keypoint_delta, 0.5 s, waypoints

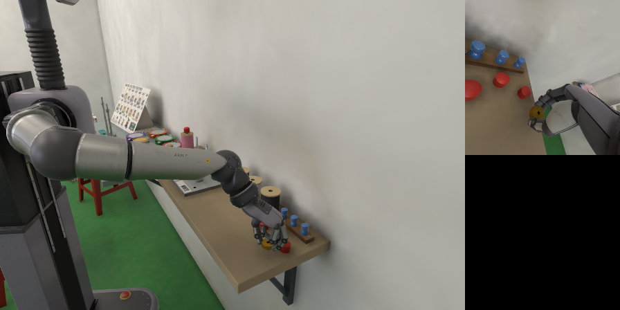R 78 421 513, 0 100 0, 92 0 -39, 20, tips 13 22 104, 20 54 105, 5 55 105, -8 34 49. Base. Camera 462, 0 38 93, 100 1 0

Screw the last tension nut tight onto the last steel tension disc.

R463464570513500490488500506t501515496i499493498m500492497r500502498 B500500500
